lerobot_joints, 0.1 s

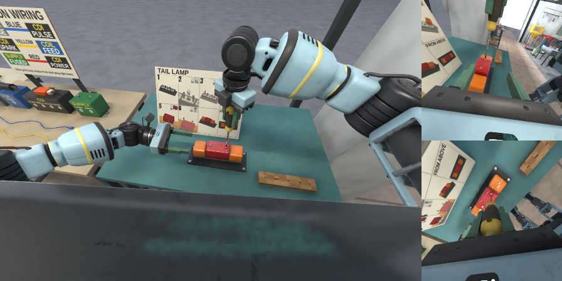R joints 93 17 -78 91 87 -101 121, 441 -36 254, 0 0 -100, -73 -69 0, 32. L joints 62 52 -82 92 -18 47 -108, 421 113 147, 0 -99 -16, -100 0 0, 70. Torso joints 519. Base. Head 4 52. Camera 85 5 596, 61 4 -79, 6 -100 0
{"right_j1.pos": 93.4, "right_j2.pos": 16.6, "right_j3.pos": -77.9, "right_j4.pos": 91.4, "right_j5.pos": 86.8, "right_j6.pos": -100.9, "right_j7.pos": 120.8, "right_grip.pos": 29, "left_j1.pos": 61.6, "left_j2.pos": 51.6, "left_j3.pos": -82.0, "left_j4.pos": 92.5, "left_j5.pos": -17.9, "left_j6.pos": 46.5, "left_j7.pos": -107.6, "left_grip.pos": 63, "t1.pos": 518.6, "forward.pos": 0.0, "left.pos": 0.0, "turn_left.pos": 0.0, "pan.pos": 3.6, "tilt.pos": 52.0}

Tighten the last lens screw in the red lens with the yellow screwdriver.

{"right_j1.pos": 93.7, "right_j2.pos": 16.7, "right_j3.pos": -78.7, "right_j4.pos": 91.1, "right_j5.pos": 87.5, "right_j6.pos": -100.4, "right_j7.pos": 92.4, "right_grip.pos": 21, "left_j1.pos": 61.3, "left_j2.pos": 51.4, "left_j3.pos": -82.1, "left_j4.pos": 92.0, "left_j5.pos": -17.8, "left_j6.pos": 46.7, "left_j7.pos": -107.7, "left_grip.pos": 63, "t1.pos": 519.7, "forward.pos": 0.0, "left.pos": 0.0, "turn_left.pos": 0.0, "pan.pos": 3.6, "tilt.pos": 52.0}
